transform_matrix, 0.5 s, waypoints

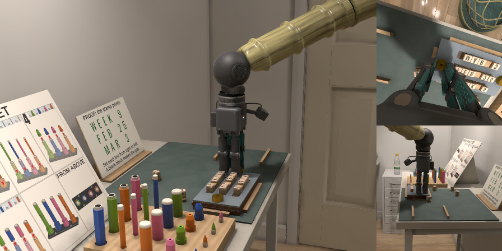R 664 74 832, 0 0 -100, -63 78 0, 23. Camera -220 688 1236, 84 -47 -27, -49 -87 -3
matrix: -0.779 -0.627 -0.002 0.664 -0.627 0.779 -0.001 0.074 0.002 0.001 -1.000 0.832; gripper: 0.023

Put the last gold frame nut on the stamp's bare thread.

matrix: -0.999 0.032 -0.003 0.668 0.032 0.999 0.003 0.064 0.003 0.003 -1.000 0.830; gripper: 0.021
